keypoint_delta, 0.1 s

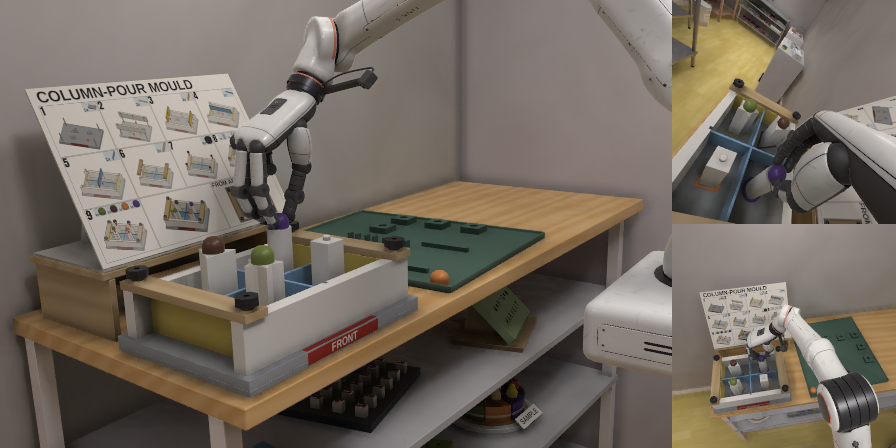R -103 260 1182, 0 100 -1, -78 -1 -62, 19, tips 20 45 176, 34 85 178, 9 86 178, -14 61 79, -31 59 72. Base. Camera 426, -1 23 97, 100 4 0

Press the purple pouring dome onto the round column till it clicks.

R500502500489499492511499509t505537486i496481493m499483492r500500500l501500501 B500500500
